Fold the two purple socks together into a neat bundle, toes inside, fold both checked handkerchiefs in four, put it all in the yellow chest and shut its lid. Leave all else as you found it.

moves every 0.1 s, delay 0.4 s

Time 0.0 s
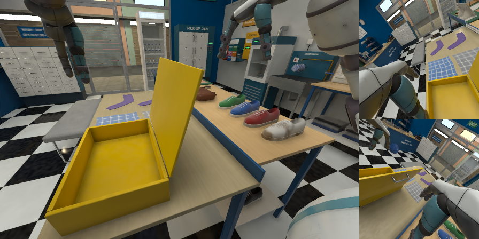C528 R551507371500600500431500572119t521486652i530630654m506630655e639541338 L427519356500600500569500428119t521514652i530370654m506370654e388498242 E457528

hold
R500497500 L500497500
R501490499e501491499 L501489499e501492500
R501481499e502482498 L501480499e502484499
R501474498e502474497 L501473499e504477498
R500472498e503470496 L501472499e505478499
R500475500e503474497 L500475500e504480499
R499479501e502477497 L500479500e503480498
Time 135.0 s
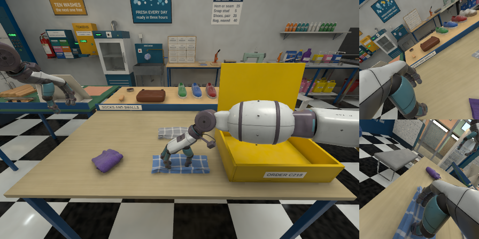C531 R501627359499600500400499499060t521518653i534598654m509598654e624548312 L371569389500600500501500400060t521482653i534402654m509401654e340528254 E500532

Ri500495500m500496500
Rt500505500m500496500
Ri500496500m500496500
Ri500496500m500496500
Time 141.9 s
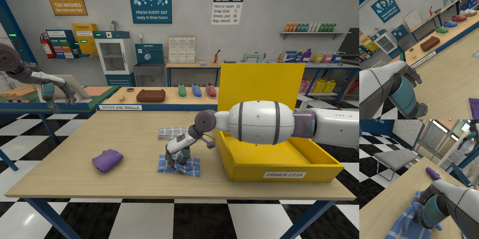C531 R501627359499600500400499499007t522542653i534572655m509568655e624548312 L371569389500600500501500400060t521482653i534402654m509401654e340528255 E500532

Ri500494500
Rt500509498i499497499m499495498
Rt501519495i498494497m499491496
Rt502527491i497492495m498488494
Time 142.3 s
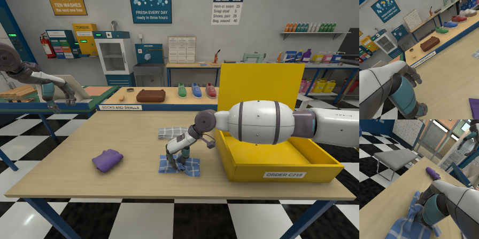C531 R501627359500600500400500499001t522544655i534567655m509564656e624548312 L371569389500600500501500400060t521482653i534402654m509401654e340528255 E500532

Rt503531489i497490495m498486493
hold
R501506501
hold
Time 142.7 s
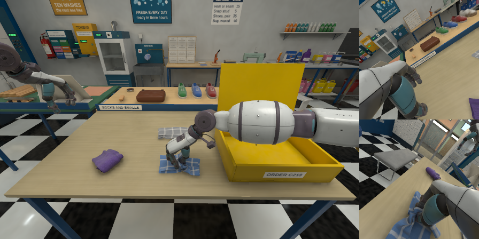C531 R501627359500600500400500499000t522544655i533563655m510563655e624548312 L371569389500600500501500400060t521482653i534402654m509401654e340528255 E500532

hold
R500499500
R501490500
R502479500500500499500
R503468500500500497500e500479500
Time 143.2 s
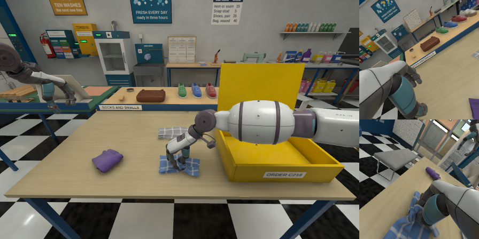C531 R501627359499600500400499499000t522546654i533565655m511564656e624548312 L371569389500600500501500400060t521482653i534402654m509401654e340528255 E500532

R507460499500500496500e502473498
R512456499500500496500e505473495
R520457500500500496500e511475490
R526462500499500496500e513478488
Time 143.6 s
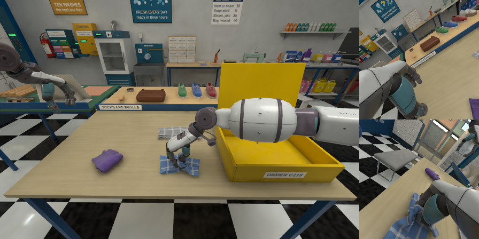C531 R502623359500600500400500499000t522546654i533565655m511563656e624546311 L371569389500600500501500400060t521482653i534402654m509401654e340528254 E500532

R529468501499500496500
R529477501500500496500
R525485501500500495500
R519489501499500495500
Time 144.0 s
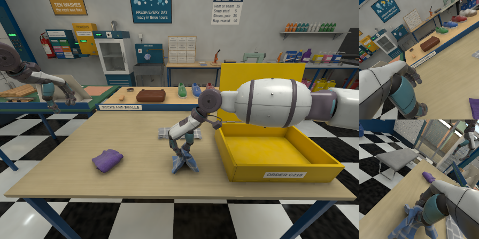C531 R507606359505600500400505499000t522546654i533565655m511563656e627536309 L371569389500600500501500400060t521482653i534402654m509401654e340528254 E500532

R511494501
hold
hold
hold
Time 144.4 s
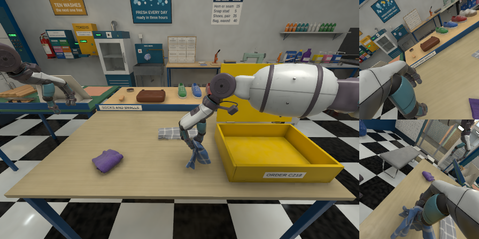C531 R518596359511599501401511499000t522546654i533565655m511563656e633531304 L371569389500600500501500400060t521482653i534402654m509401654e340528254 E500532

hold
hold
hold
hold
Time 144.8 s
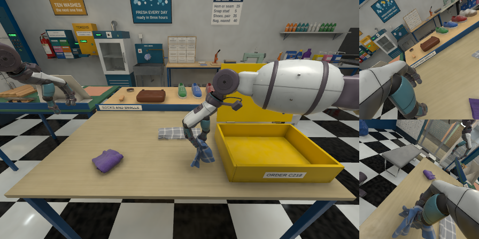C531 R521594359513599500401513499000t522546654i533565655m511563656e633530303 L371569389500600500501500400060t521482653i534402654m509401654e340528254 E500532

hold
hold
hold
hold
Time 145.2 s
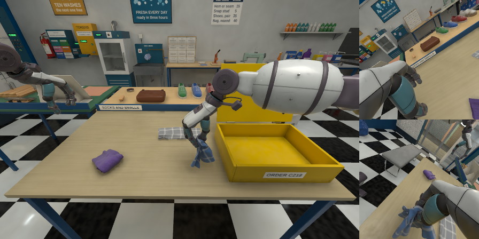C531 R521594359513599500401513499000t522546654i533565655m511563656e633530303 L371569389500600500501500400060t521482653i534402654m509401654e340528254 E500532

hold
hold
hold
hold
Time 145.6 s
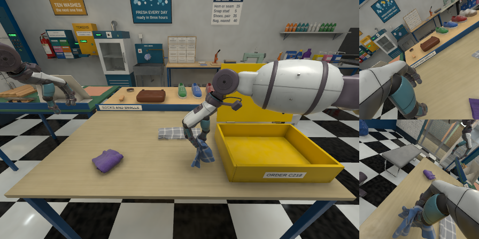C531 R521594359513599500401513499000t522546654i533565655m511563656e633530303 L371569389500600500501500400060t521482653i534402654m509401654e340528254 E500532

hold
hold
R493507500501500498500
R485514499501500496500e484495512
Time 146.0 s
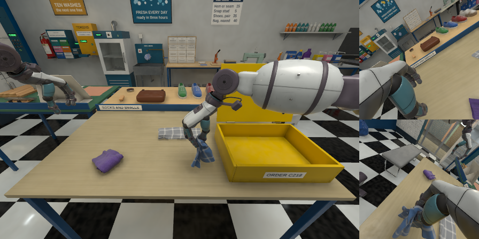C531 R521594359513599500401513499000t522546654i533565655m511563656e633530303 L371569389500600500501500400060t521482653i534402654m509401654e340528254 E500532

R478521499500500494500e478496517
R474523500500500494500e475499519
R472525500500500495500e472500520
R471525500501500495500
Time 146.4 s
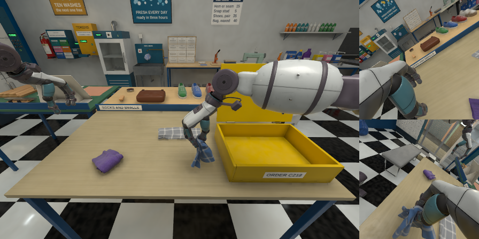C531 R520595359514599500401514499000t522546654i533565655m511563656e632530304 L371569389500600500501500400060t521482653i534402654m509401654e340528254 E500532

R470524500501500495500
R469524500501500495500
R468523500501500495500e464501519
R468523499501500495500e462499518
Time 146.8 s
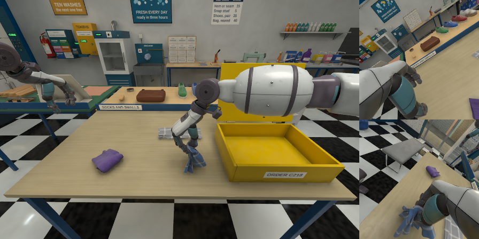C531 R511604359522598500402522499000t522546654i533565655m511563656e622528312 L371569389500600500501500400060t521482653i534402654m509401654e340528254 E500532

R467520499501500496500
R468519499500500497500
R470516500
R474514500e474504509
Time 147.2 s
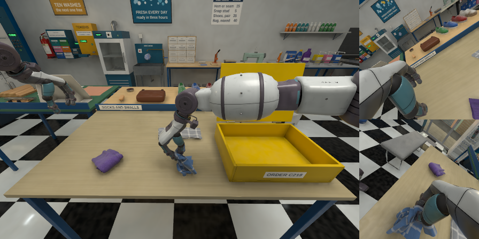C531 R498614359530595500405530499000t522546654i533565655m511563656e607530320 L371569389500600500501500400060t521482653i534402654m509401654e340528254 E500532

R480510499e481502506
R485507499t502528490m496486493e487503504
R492505500t501518493i499495497m497494495e494503502
Rt500500498i500508500m500510499e497501501
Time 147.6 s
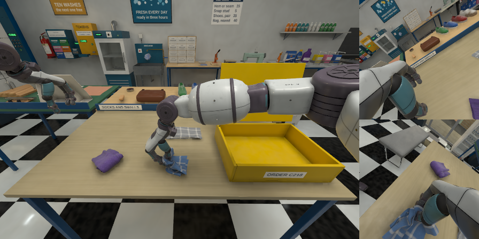C531 R485622358535594500406535499000t522546654i533565655m511563656e593532326 L371569389500600500501500400060t521482653i534402654m509401654e340528254 E500532

Rt499487499i500515500m501514498 L500500500
Rt499483500i500515500m501518500
Rt499487501i500511500
Ri500504500
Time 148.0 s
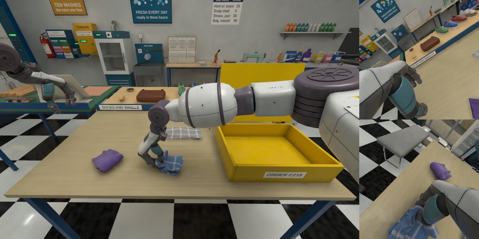C531 R478626358534594500406534499000t522547654i534566655m508563655e586533328 L371569389500600500501500400060t521482653i534402654m509401654e340528254 E500532

Rt500499500
hold
hold
hold
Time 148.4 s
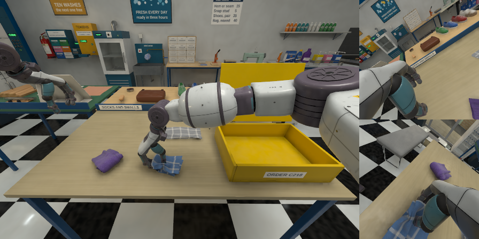C531 R478625358534594501406534499028t521533653i534582655m509582654e586533328 L371569389500600500501500400060t521482653i534402654m509401654e340528254 E500532

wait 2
R488499500
R476496500
R470483500
R474469504t500499500i500501500m500501500
R491462514500500502500t500495500i500505500m500505500e496486499
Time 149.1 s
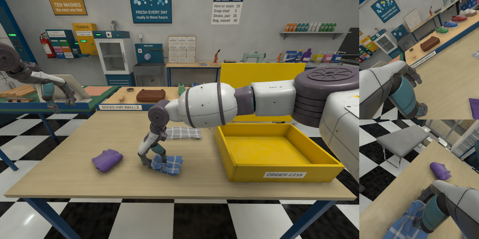C531 R478625358534594501406534499030t521533653i533583655m509583654e586533328 L371569389500600500501500400060t521482653i534402654m509401654e340528254 E500532

R510466527500500505500t500492500i500508500m500508500e514493496
R524477540500500507500t500490500i500510500m500510500e524504495
R529491547500500508500t500489500i500510500m500510500e521512497
R530498550500500507500
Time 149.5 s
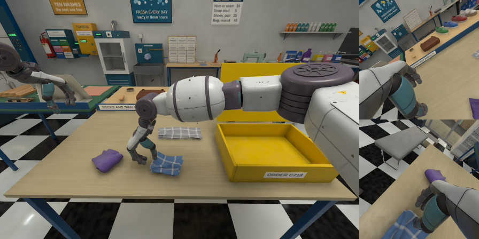C531 R468617359534594501406534499032t521532653i533584655m509584654e578531330 L371569389500600500501500400060t521482653i534402654m509401654e340528254 E500532

R528500549500500507500t500496500
R529500549500500506500e509520499
R529500549500500506500e505518499
R530500549501500507500e501516501
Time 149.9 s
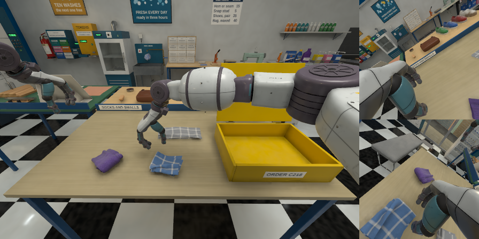C531 R476608376524597501403524499056t521520653i534596655m510596655e584531328 L371568389500600500501500400060t521482653i534402654m509401654e339528254 E500532

R529502548501500507500e498517501
R527503546501500506500e492516502
R524507542500500506500e487517503
R520509533500500506500
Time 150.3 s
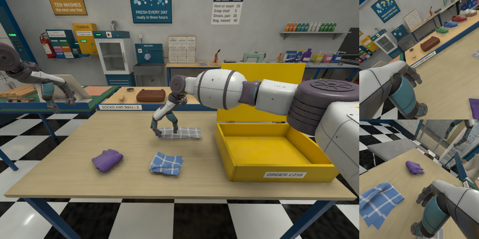C531 R489609399513599500401513499060t521518653i534598655m510598655e589541328 L371569389500600500501500400060t521482653i534402654m509401654e340528254 E500532

R515509524501500506500
R508505512
R502501504501501501500
hold
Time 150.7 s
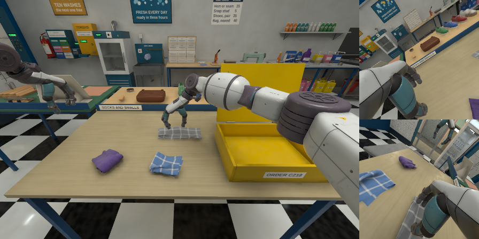C531 R498611415505600500400505499060t521518653i534598655m510598655e586547329 L371569389500600500501500400060t521482653i534402654m509401654e340528254 E500532

hold
hold
hold
R499509499
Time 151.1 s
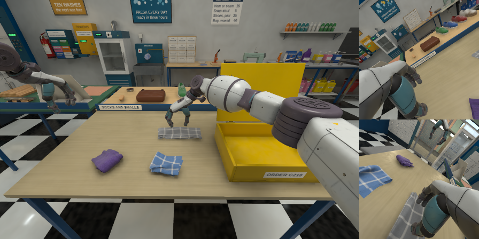C531 R501612420500600500400500499060t521518653i534598655m510598655e584551329 L371569389500600500501500400060t521482653i534402654m509401654e340528254 E500532

R498518498500499500500
R497526497
R498526499e497511500
R499525499
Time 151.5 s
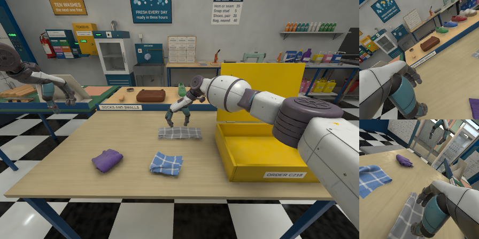C531 R501613420500600501400500499060t521518653i534598655m510598655e584551329 L371569389500600500501500400060t521482653i534402654m509401654e340528254 E500532

R500520500500500500500
R500516500
R500511500
R500506500
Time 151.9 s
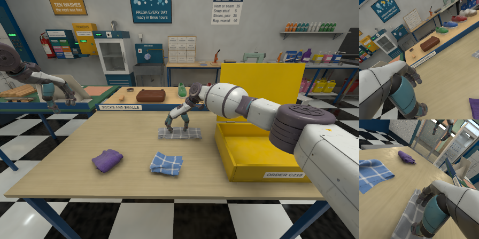C531 R500623419500600500400500498060t521518653i534598655m510598655e583556329 L371569389500600500501500400060t521482653i534402654m509401654e340528254 E500532

Ri500501500
Rt500503500i500498500m499498500
Rt500506500i500495500m500495500
Rm500495500
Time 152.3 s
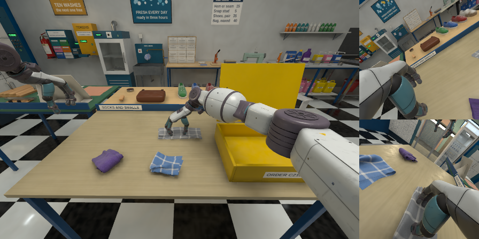C531 R500628419500600500400500498060t521518653i533597655m510598654e582560329 L371569389500600500501500400060t521482653i534402654m509401654e340528254 E500532

Rt500505500i500495500m500495500
Rt500504500i500495500m500495500
Rt500504500i500495500m500495500
Rt500504500i500495500m500495500
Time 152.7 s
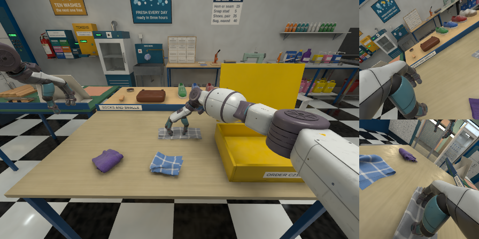C531 R500628419499600500400499498054t521521653i533596655m509595654e582560329 L371569389500600500501500400060t521482653i534402654m509401654e340528255 E500532

Rt500504500i500495500m500495500
Rt500505500i500495500m500495500
Rt500505500i500495500m500495500
Rt500505500i500495500m500495500
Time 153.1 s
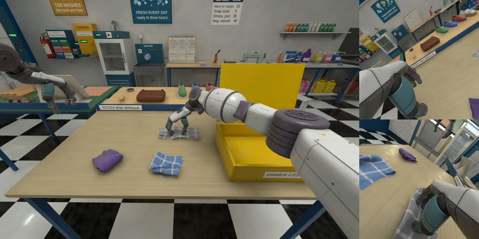C531 R500628419499600500400499498045t521525653i533592655m509589654e582560329 L371569389500600500501500400060t521482653i534402654m509401654e340528255 E500532

Rt500505500i500494500m500495500
Rt500505500i500494500m500495500
Rt501506500i500494500m500495500
Rt501506500i500494500m500495500
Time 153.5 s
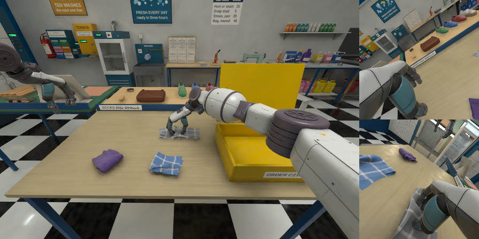C531 R500628419499600500400499499034t521530654i534587655m509582654e582560329 L371569389500600500501500400060t521482653i534402654m509401654e340528255 E500532

Rt500506500i500494500m500495500
Rt500506500i500494500m500495500
Rt500506500i500494500m500495500
Rt500507500i500494500m500494500
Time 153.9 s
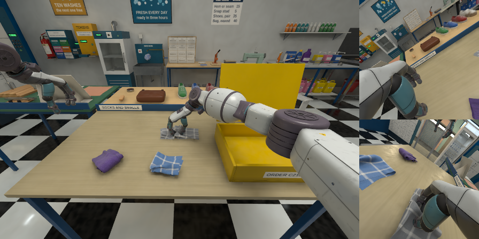C531 R500628419500600500400500499024t521535654i534581655m509576655e582560329 L371569389500600500501500400060t521482653i534402654m509401654e340528255 E500532

Rt500507500i500494500m500494500
Rt500507500i500494500m500494500
Rt500507499i500493499m500494499
Rt500508499i500493499m500494499
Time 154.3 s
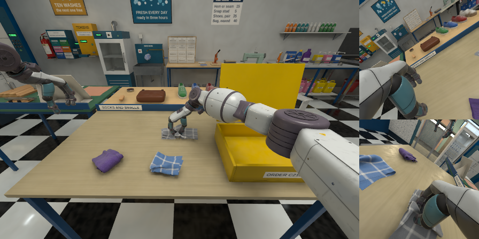C531 R500628419500600500400500499011t521541654i534574655m509570655e582560329 L371569389500600500501500400060t521482653i534402654m509401654e340528255 E500532

Rt500504499i500493499m500498499
Ri499493499
Rt501511497i498496499m499495498
Rt502520494i497493497m498490496
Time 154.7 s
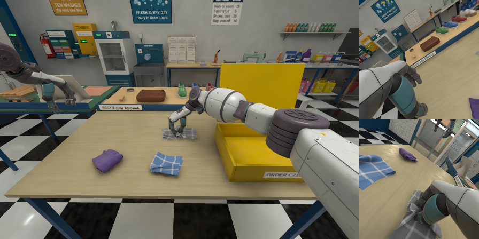C531 R500628419500600500400500498000t521546655i534568655m510565655e582560329 L371569389500600500501500400060t521482653i534402654m509401654e340528255 E500532

Rt503529490i497490495m498487494
Rt503530489i497488495m498486493
R501506500i497488495
hold
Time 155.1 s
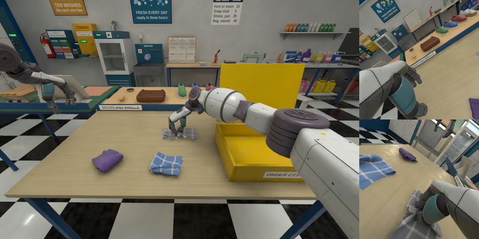C531 R500628419500600500400500498000t521545655i534565655m510565656e582560329 L371569389500600500501500400060t521482653i534402654m509401654e340528255 E500532

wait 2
R501498500
R501489500
R502477500499500499500e503484501
R503467498500500498500e505477502
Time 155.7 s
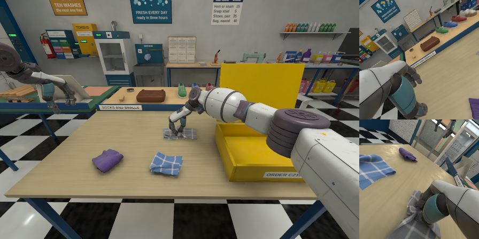C531 R500628419500600501400500498000t521547654i534565655m510565656e582560329 L371569389500600500501500400060t521482653i534402654m509401654e340528255 E500532

R508459495500500496500e509473500
R513455493500500496500e514472498
R521456492500500496500e519472496
R526462490499500496500e523474492
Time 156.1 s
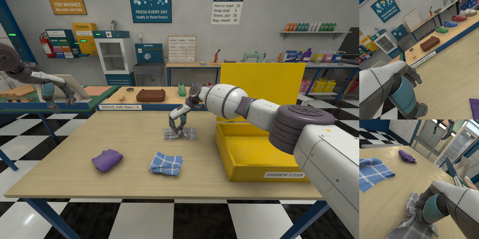C531 R501621419501600500400501498000t521548654i534564655m510564656e583556329 L371569389500600500501500400060t521482653i534402654m509401654e340528254 E500532

R529470489499500496500
R529478489499500496500
R525485491499500496500
R518489494500500496500
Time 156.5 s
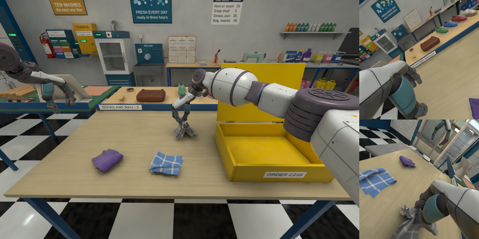C531 R509602415508600501400508498000t521549654i534564655m510564656e592542327 L371569389501600500501500400060t521482653i534402654m509401654e340528254 E500532

R510495496
hold
R500500500499500500500
hold
